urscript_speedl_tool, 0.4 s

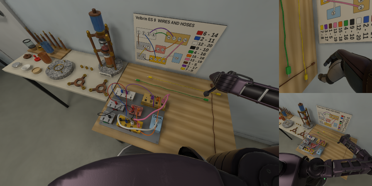R 424 452 346, 62 78 5, -8 0 100, 15, tips 12 20 104, 13 59 105, 5 37 63, -8 34 55, -18 33 50. Base. Head -5 57. Camera 579, 0 84 54, 100 0 0

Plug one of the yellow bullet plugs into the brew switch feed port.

speedl(in_tool([-0.028, 0.019, 0.178, 0.39, -0.29, 0.43]), a=5)
rq_move(206)
set_thumb([0.000, 0.000, 0.000])
set_index([0.000, 0.000, 0.000])
set_middle([0.000, 0.000, 0.000])
set_ring([0.000, 0.000, 0.000])
set_little([0.000, 0.000, 0.000])
set_base([0.000, 0.000, 0.000])
set_head([0.00, 0.00])
